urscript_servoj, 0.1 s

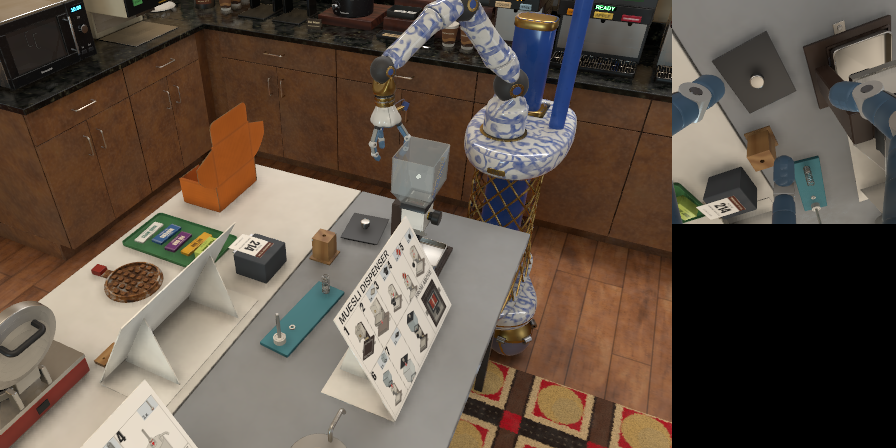R joints 52 31 26 92 -7 61 -71, 481 -239 1041, 4 11 -99, 71 70 11, 79, tips 0 -54 147, 38 22 147, -38 22 147. Torso joints 584. Base. Camera 1918 429 1924, -69 -41 -59, -50 87 -2
servoj([0.9027, 0.5352, 0.4500, 1.6016, -0.1196, 1.0730, -1.2323])
rq_move(113)
set_thumb([0.000, -0.054, 0.147])
set_index([0.038, 0.022, 0.147])
set_middle([-0.038, 0.022, 0.147])
set_torso([0.584])
set_base([0.000, 0.000, 0.0000])

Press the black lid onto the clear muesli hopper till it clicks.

servoj([0.8639, 0.6413, 0.4294, 1.5879, -0.2158, 0.9789, -1.3041])
rq_move(139)
set_thumb([0.000, -0.045, 0.147])
set_index([0.033, 0.019, 0.147])
set_middle([-0.033, 0.019, 0.147])
